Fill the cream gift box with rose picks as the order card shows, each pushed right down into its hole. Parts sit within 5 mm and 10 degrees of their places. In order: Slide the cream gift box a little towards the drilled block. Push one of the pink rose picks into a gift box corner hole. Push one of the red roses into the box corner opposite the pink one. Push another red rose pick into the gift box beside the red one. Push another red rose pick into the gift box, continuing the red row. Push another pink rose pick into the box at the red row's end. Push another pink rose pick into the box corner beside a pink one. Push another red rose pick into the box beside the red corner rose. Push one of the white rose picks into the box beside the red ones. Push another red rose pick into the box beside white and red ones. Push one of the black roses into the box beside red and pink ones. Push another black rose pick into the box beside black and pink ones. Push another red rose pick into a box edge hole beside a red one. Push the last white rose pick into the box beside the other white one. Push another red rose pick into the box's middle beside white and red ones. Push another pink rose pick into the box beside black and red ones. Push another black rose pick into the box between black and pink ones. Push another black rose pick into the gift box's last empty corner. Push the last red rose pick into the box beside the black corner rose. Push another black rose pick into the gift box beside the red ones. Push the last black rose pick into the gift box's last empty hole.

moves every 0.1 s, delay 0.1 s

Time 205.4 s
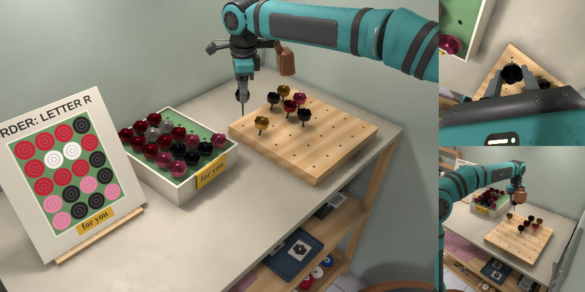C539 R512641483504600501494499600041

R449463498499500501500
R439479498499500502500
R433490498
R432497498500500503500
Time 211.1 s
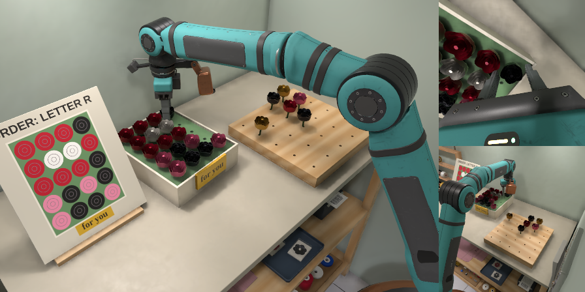C539 R460658483500600500494500600056

R527464504
R544473506
R558484508500500501500
R565491508500501502500
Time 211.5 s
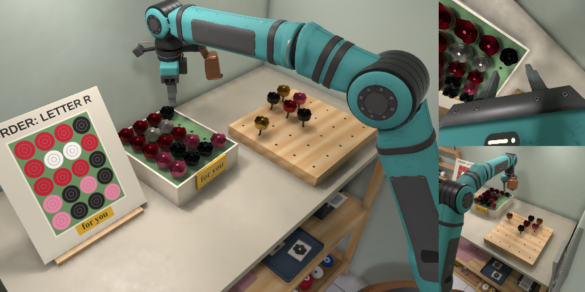C539 R469647485500600500494500600056

R568496509500502503500
R568498509
R568499509500502502500
R568499509500502502500
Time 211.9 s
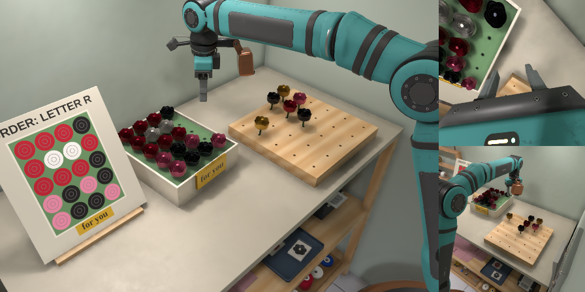C539 R492646487497600500496500600056

R568499509500503503500
R568499508
R568500508500503502500
R568500509500502502500
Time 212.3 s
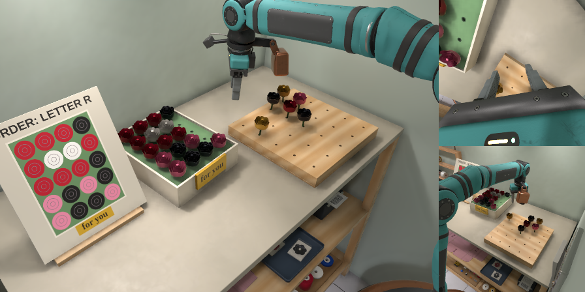C539 R515646490494600500498500600056

R568499509500502502500
R567500509500502502500
R563506508
R557512507
